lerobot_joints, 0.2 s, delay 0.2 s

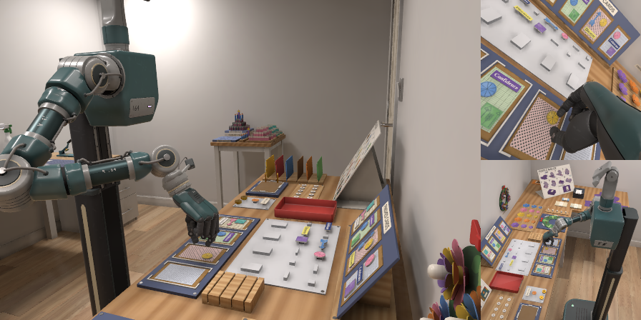R joints -3 51 -28 128 18 -73 51, 385 -197 45, -11 0 -99, 99 -5 -11, 9, tips 15 30 123, 15 64 124, 6 43 71, -10 40 63, -21 39 57. Torso joints 775. Base. Camera 740 -919 420, -31 93 -21, 95 31 -4
{"j1.pos": -2.9, "j2.pos": 51.0, "j3.pos": -28.1, "j4.pos": 127.8, "j5.pos": 17.8, "j6.pos": -73.3, "j7.pos": 50.7, "grip.pos": 9, "thumb_x.pos": 15.4, "thumb_y.pos": 29.6, "thumb_z.pos": 123.1, "index_x.pos": 15.5, "index_y.pos": 64.1, "index_z.pos": 124.3, "middle_x.pos": 6.2, "middle_y.pos": 43.3, "middle_z.pos": 71.1, "ring_x.pos": -9.7, "ring_y.pos": 40.3, "ring_z.pos": 63.5, "little_x.pos": -21.0, "little_y.pos": 39.4, "little_z.pos": 57.0, "t1.pos": 775.4, "forward.pos": 0.0, "left.pos": 0.0, "turn_left.pos": 0.0}

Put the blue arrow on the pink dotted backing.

{"j1.pos": 11.6, "j2.pos": 38.6, "j3.pos": -33.5, "j4.pos": 115.7, "j5.pos": 15.8, "j6.pos": -76.7, "j7.pos": 45.4, "grip.pos": 18, "thumb_x.pos": 15.4, "thumb_y.pos": 24.1, "thumb_z.pos": 124.1, "index_x.pos": 15.5, "index_y.pos": 69.3, "index_z.pos": 125.1, "middle_x.pos": 6.1, "middle_y.pos": 43.4, "middle_z.pos": 74.0, "ring_x.pos": -9.8, "ring_y.pos": 40.2, "ring_z.pos": 66.2, "little_x.pos": -21.2, "little_y.pos": 39.1, "little_z.pos": 59.5, "t1.pos": 775.4, "forward.pos": 0.0, "left.pos": 0.0, "turn_left.pos": 0.0}
